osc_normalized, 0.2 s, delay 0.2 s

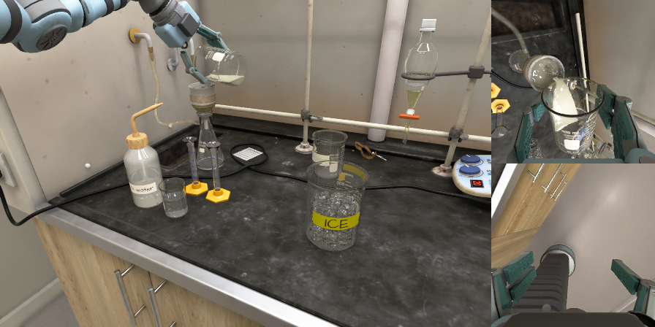R 553 -211 206, 0 0 -100, 0 -100 0, 120. L 355 773 278, 56 32 -76, 60 48 64, 78. Camera 318 -11 400, 12 88 -46, 99 -16 -5

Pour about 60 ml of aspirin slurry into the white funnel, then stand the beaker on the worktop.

[0.000, 0.000, 0.000, 0.000, 0.000, 0.000, -1.00, 0.017, -0.018, -0.009, 0.126, 0.128, -0.010, -0.09]
